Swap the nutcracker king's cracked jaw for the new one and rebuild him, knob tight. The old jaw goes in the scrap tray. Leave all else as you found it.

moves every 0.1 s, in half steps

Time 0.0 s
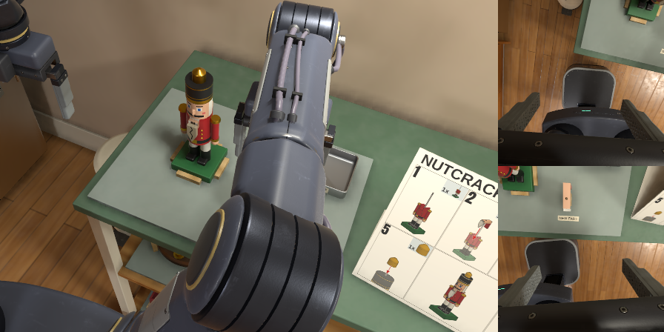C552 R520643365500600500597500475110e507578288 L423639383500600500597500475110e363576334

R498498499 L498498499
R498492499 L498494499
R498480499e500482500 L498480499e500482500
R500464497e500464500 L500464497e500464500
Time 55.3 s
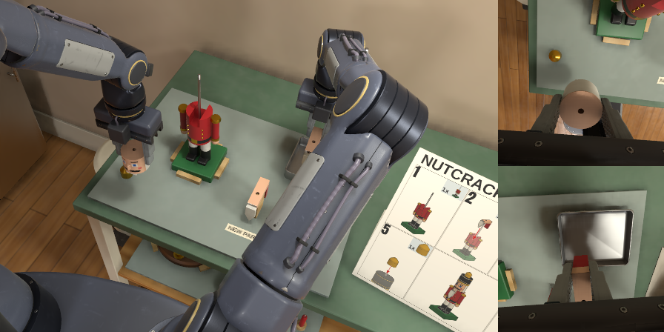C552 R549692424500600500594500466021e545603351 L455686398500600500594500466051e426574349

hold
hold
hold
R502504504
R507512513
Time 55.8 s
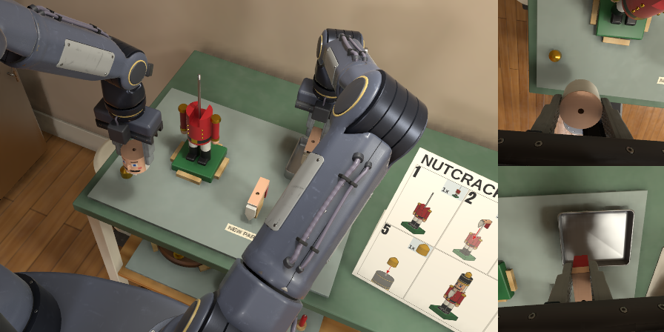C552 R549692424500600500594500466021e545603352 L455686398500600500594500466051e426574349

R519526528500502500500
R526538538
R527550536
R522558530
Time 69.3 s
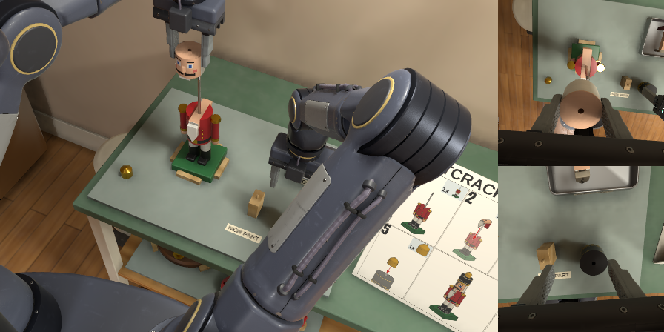C552 R536697387500600500593500462072e544585331 L483644424499600499594500466051e438584358

R517564445 L528518526
R508550463 L510512510
R504530478
R500514490 L498498499
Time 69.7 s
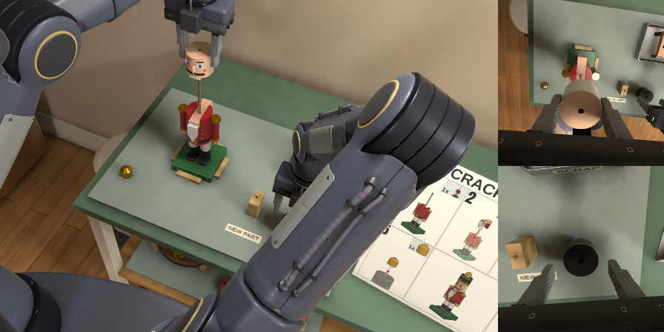C552 R538707380500600500593500462072e546587332 L485646426500600499594500466051e441589362

hold
R498498499
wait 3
R497498500
L495500496
hold
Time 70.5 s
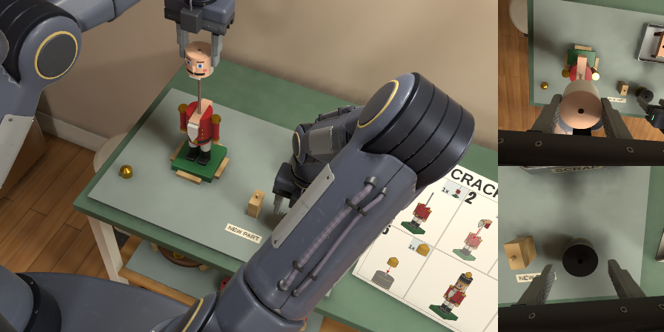C552 R538707380500600500593500462072e546587332 L485646426500600499594500466051e441589362

hold
hold
R497508500 L497504500
R497520500 L497512500
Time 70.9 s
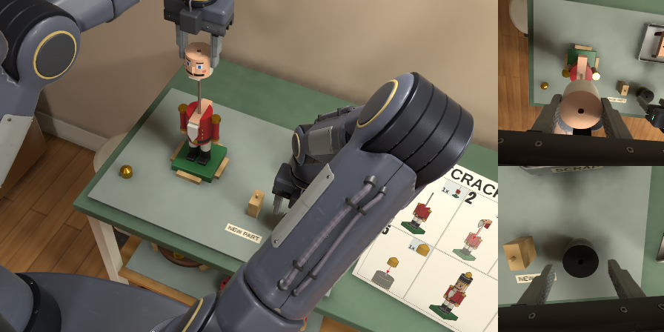C552 R538708380500600500593500462072e546587333 L485647426500600499594500466051e441589362

R497538500 L498522499
R497550498 L497530498
R497546498 L497548498
R498530499503500500460 L497564498
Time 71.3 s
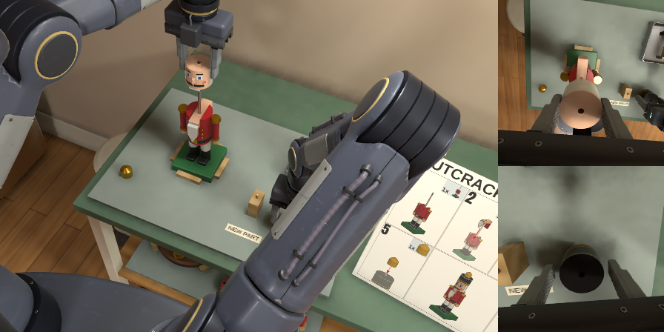C552 R538717380500600500593500462072e546592339 L485655426500600499594500466051e441589362

R498512499503500500460 L497576498
R497504498500500500460 L497578498e516514505
L498566499
R498498499500500500460 L498550499
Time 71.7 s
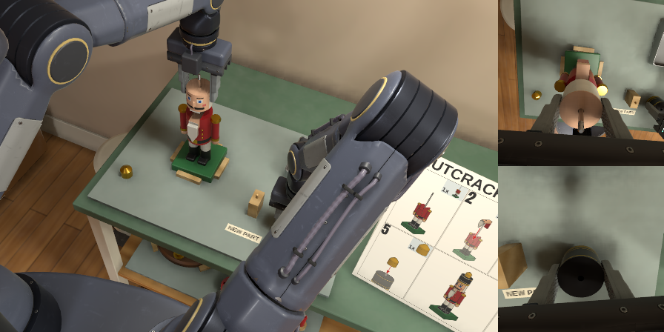C552 R538719380500600500593500462054e547593340 L485670426499600499594500466051e444591363

R498498499500500500490 L497534498
R498498499500500500490 L497522498
R498498499500500500490 L498510499
hold
hold
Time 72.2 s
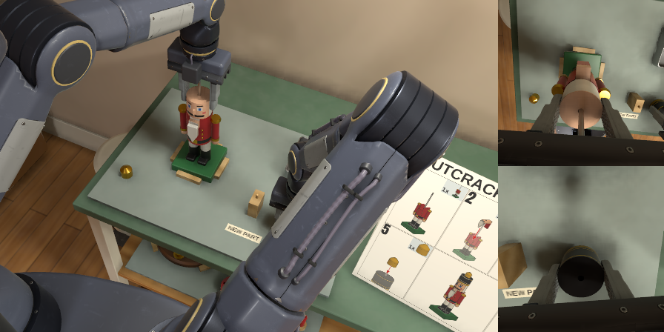C552 R538718380500600500593500462054e547593340 L485674426500600499594500466051e444592363

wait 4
L498500499500500500517
hold
hold
hold
L497500498
hold
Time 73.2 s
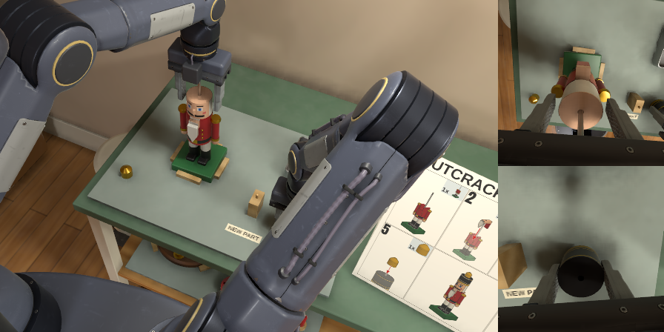C552 R538718380500600500593500462054e547593340 L485674426499600499594500466068e445592364

L497492498
L498480499
R498492499 L498458499
R498480499 L498432499
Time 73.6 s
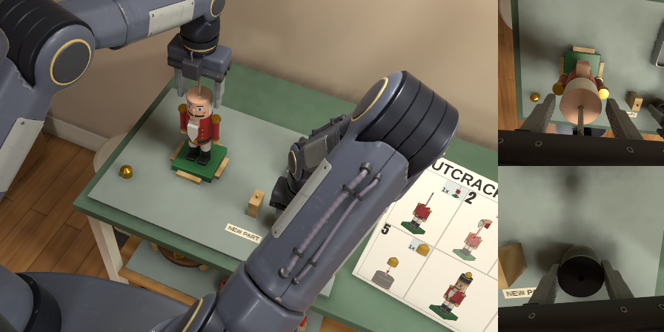C552 R538718380500600500593500462054e547593340 L485670426500600499594500466068e444592363

R498456499 L497412498
R496428499 L497402498
R492406504 L491410495
R484394511 L482432494
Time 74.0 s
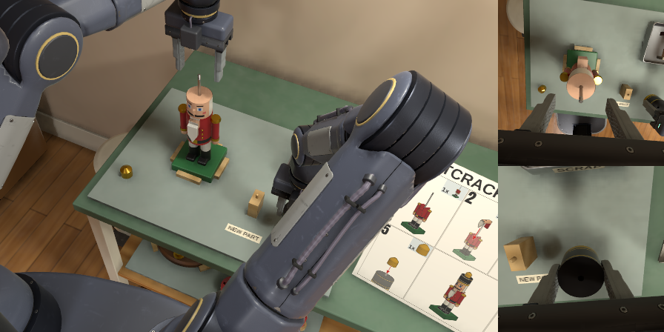C552 R537706381500600500593500462054e545586332 L485652426500600499594500466068e441588361

R474390520 L463458489500500500474
R466394527 L438486482500502500500
R461396531 L414502474
R460396532e483482479 L400510468501504498500
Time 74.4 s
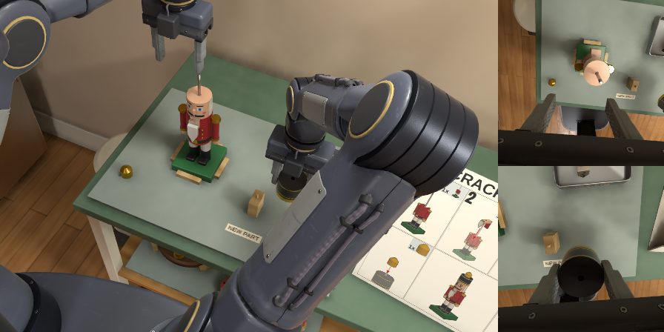C552 R531684386500600500593500462054e540579323 L474648423500600499594500465061e433581357

R458396531e485486486 L397520466
R460396532e485490493 L400536468502504501500
R459398534500498500500 L414558474
R456402537 L435578480500502500500
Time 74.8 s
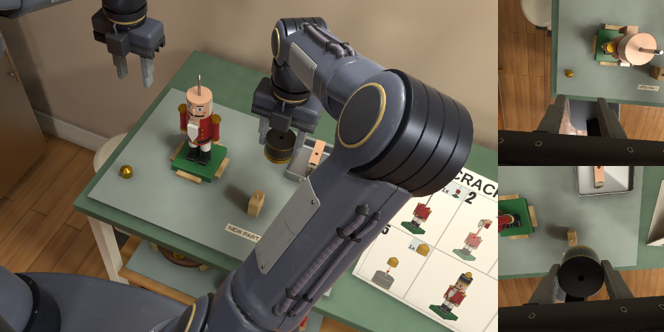C552 R523663393500600500593501463054e537576320 L455655417500600500593500463042e420573350

R448412544 L453594486e497504510
R438426551 L467600490
R428442560500498500500 L475606490
R420462567 L479606491
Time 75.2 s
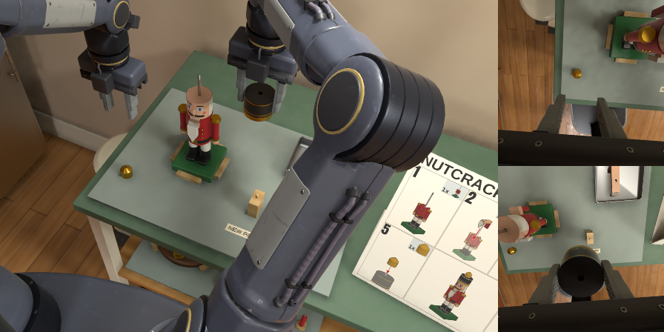C552 R511647403500600500593500463054e532577328 L447676415500600500593500462042e421575354

R415482571501498498500 L481606492
R412494574501498498500 L485608493500502500500
R416504569 L491604495
R423510564500498500500 L498596496
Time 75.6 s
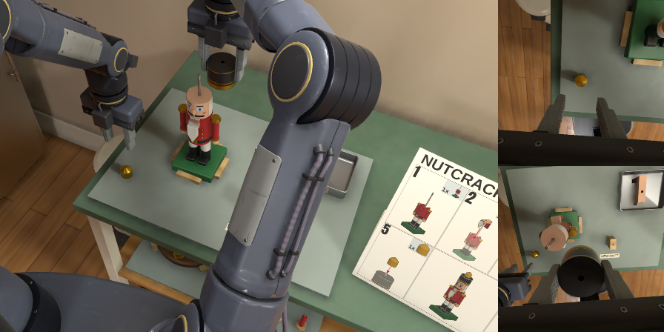C552 R494645418500600500594500465054e522583345 L444698414500600500592500462042e425582363

R439514549 L500576497
R463518532 L500550497
R481514515 L500526497
L500508497
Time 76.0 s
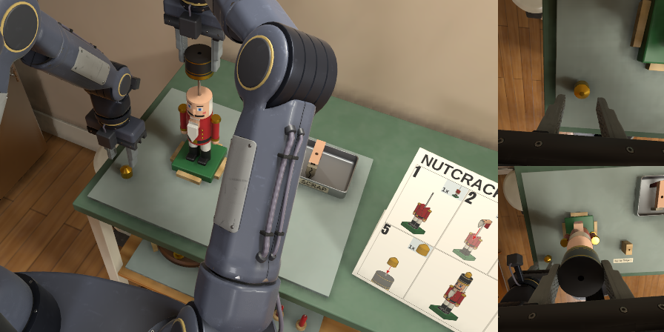C552 R485649426500600499594499465054e515589353 L444710414500600500592500462042e428588369

hold
hold
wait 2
L501498498
R502500497 L503498500
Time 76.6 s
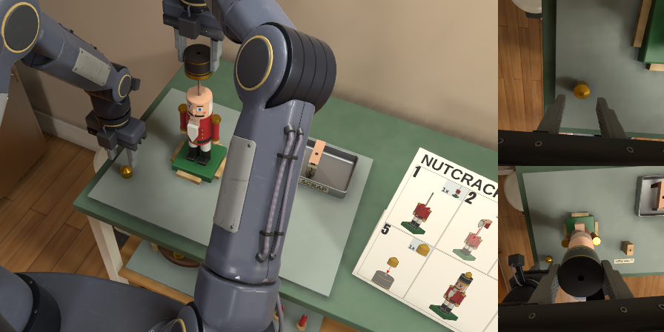C552 R485649426500600500594500465054e515589353 L444710414500600500592500462042e428588369

hold
hold
hold
R498506496 L501510498
R498514496 L500522500
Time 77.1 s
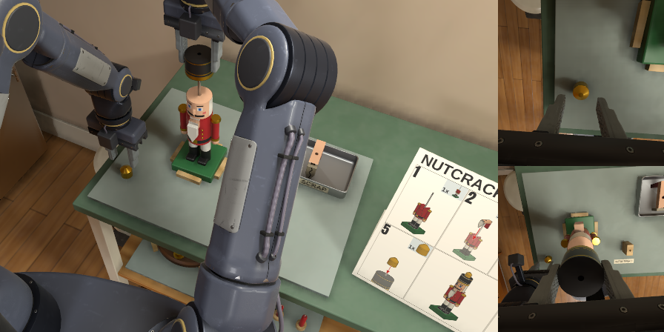C552 R485649426500600500594500465054e515589353 L444710414500600500592500462042e429589370

R500526497 L500540500
R500536500 L498552499
R498550499 L500548497
R500558497e513516513 L500532497500500500460
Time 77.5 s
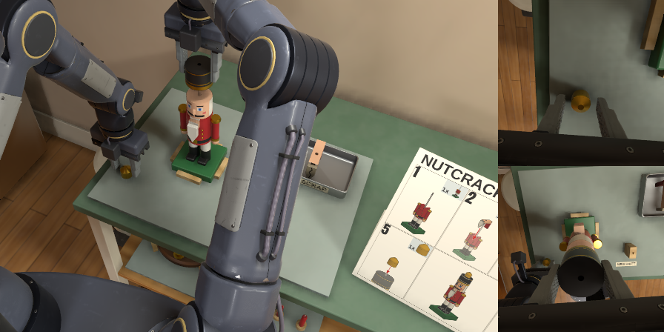C552 R485657426500600500594499465054e516590354 L444720414500600500592500462042e431595375

R500550497 L500516497500500500460
R500532497502500501500 L500504497501500498460
R500512497
L500498497500500500472
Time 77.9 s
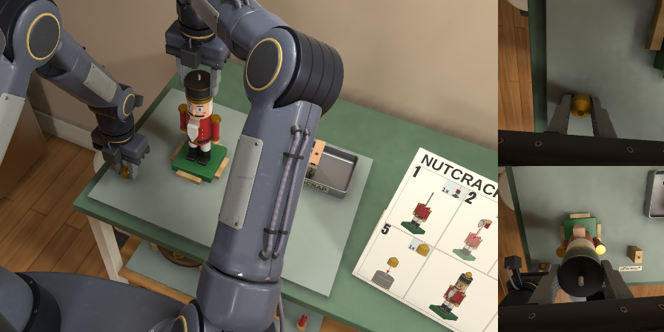C552 R485664426500600500594500465054e517592355 L444722414500600500592500462025e431596376

hold
hold
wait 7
R498500499500500500518
hold
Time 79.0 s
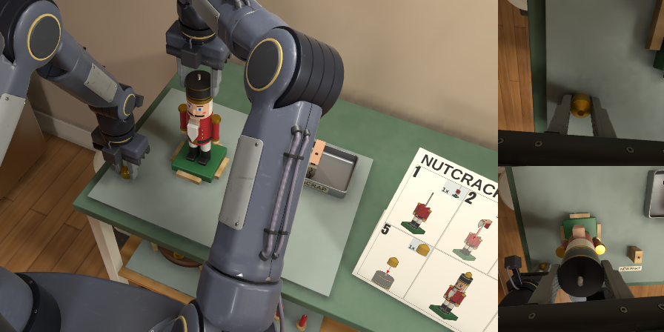C552 R485664426500600500594500465054e518592355 L444722414500600500592500462025e431596376

hold
hold
hold
hold
R500492497
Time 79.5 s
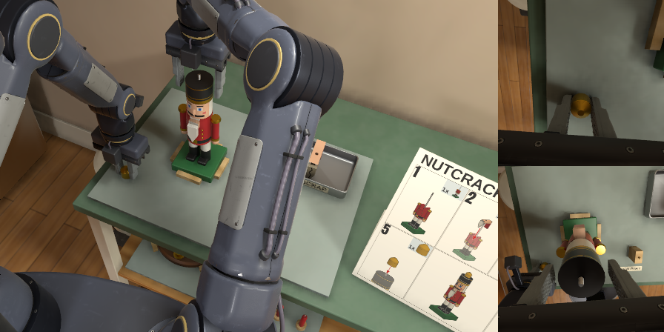C552 R485665426500600500594500465072e517592355 L444722414500600500592500462025e431596376

R500480497
R500460497
R500438497
R502428497 L498492499
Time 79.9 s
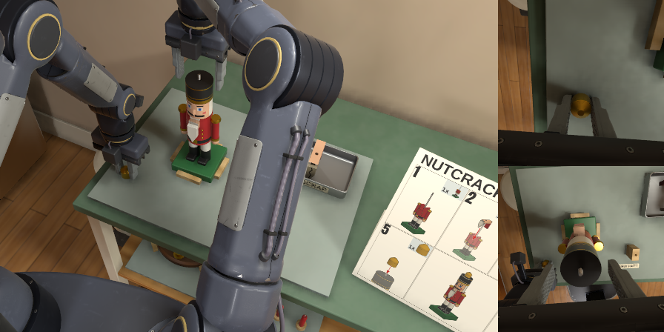C552 R485658426500600500594500465072e517590354 L444722414500600500592500462025e431596376

R506430492 L498480499
R522448484 L500458500
R542472472 L501432498
R563492461 L501410498
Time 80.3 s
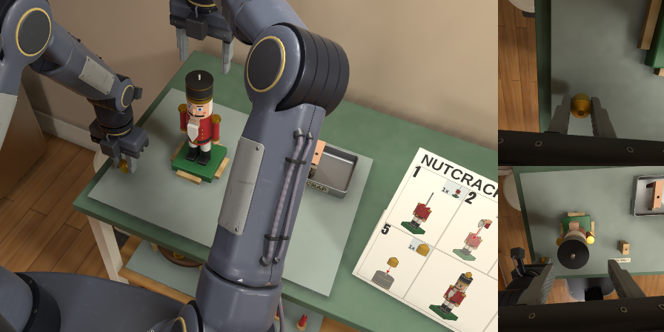C552 R490647423500600500594500465072e518586350 L444714414500600500592500462025e429591372

R579500450 L500396497e482446445
R587504443 L500390500500494500500
R590504443 L503390500500488500500
R591504441 L510390503500468500500
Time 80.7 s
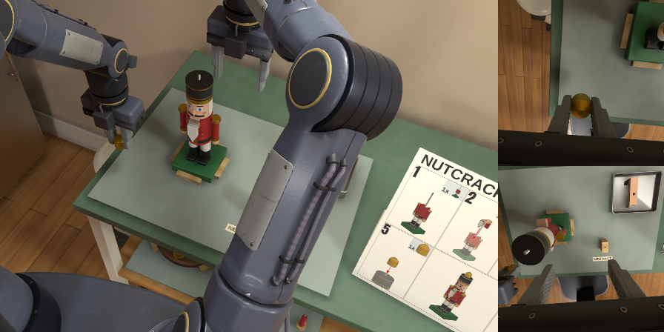C552 R507648413500600500594500465072e529581337 L445693414501600500594499465025e425580360

R590504443 L518394503499444502500
R590506443 L525396507499422502500
R590506443 L529394508500408500500
R583504445 L529396508502402501500
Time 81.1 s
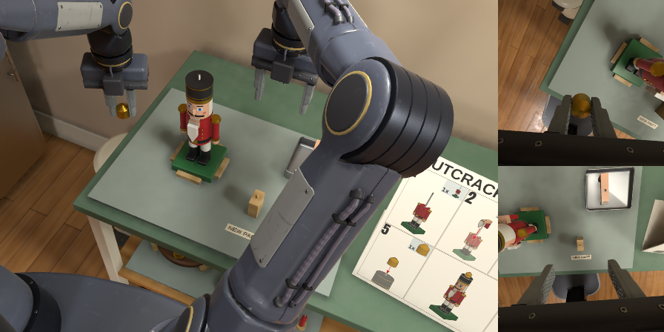C552 R525649401500600500594500466072e536577324 L449671415500600500599500514025e426575350

R578502449 L531394509502398501500
R562502459 L535406510500398500500
R542502472 L540422511500396500500e550514488
R519500485 L547448514500396500500e561524497
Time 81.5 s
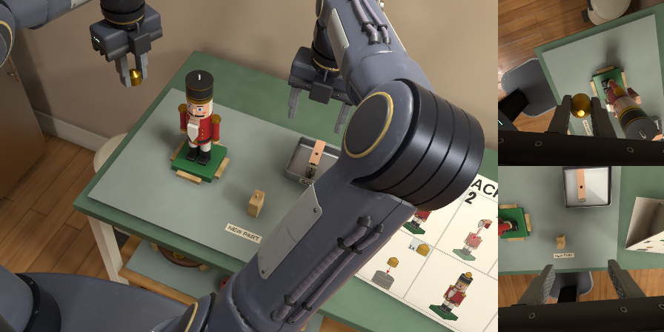C552 R539650393500600500594500465072e538575316 L457651418500600500564500577025e433575345

R508498493 L556472516500394500500
L562492518500392500500
L564502519501392498500
L565504520503392500500
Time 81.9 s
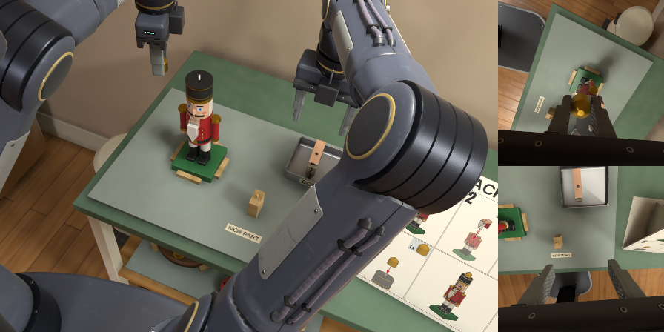C552 R540650392500600500594500465072e538575315 L469648421500600500495500600025e446583347

L564504519501392498500
L559508515500400500500
L550514514500410500500
L535516510500430500500
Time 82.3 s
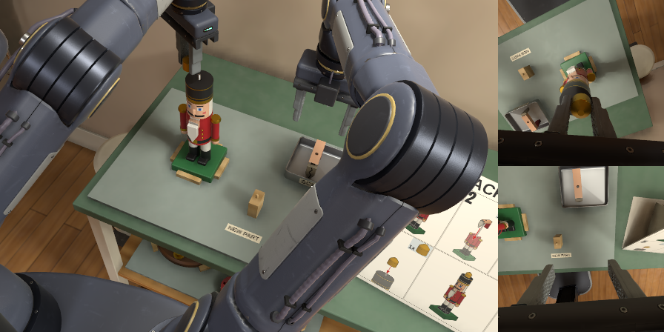C552 R540650392500600500594500465072e538575315 L482650425499600500432500573025e455592351

L521514506501452498500
L509510502501474498500
hold
L498500499
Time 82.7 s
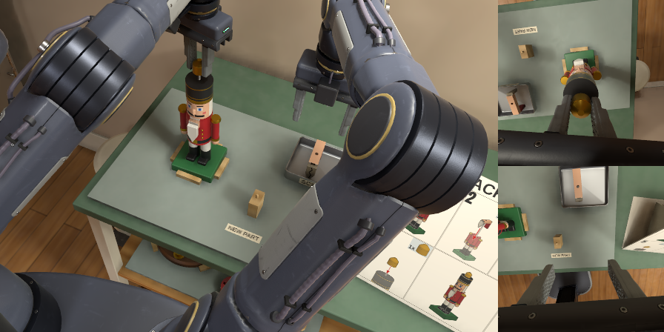C552 R540650392500600500594500465072e538575315 L485652426500600500417500555025e458595352

hold
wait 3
R496498499 L495498496
hold
R496498499
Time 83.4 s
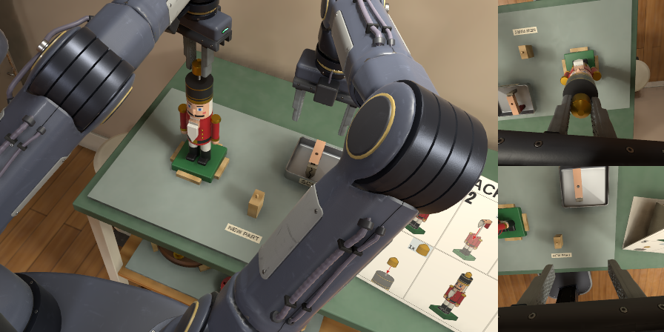C552 R540650393500600500594500465072e538575316 L485652426500600500417500556025e458595352

hold
hold
L497506500
L497512500
L498514499e510510500
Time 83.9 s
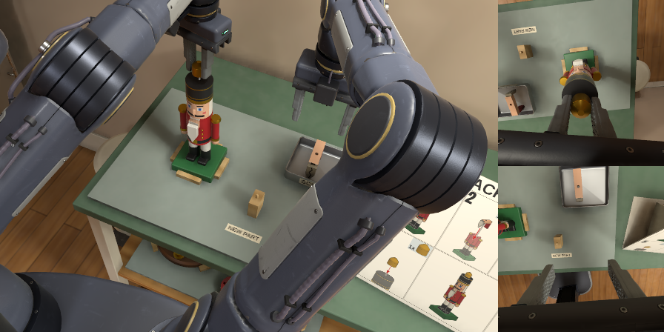C552 R540650393500600500594500465072e538575316 L485654426500600500417500556025e458595352

L498514499
L497514498
L497518498
hold
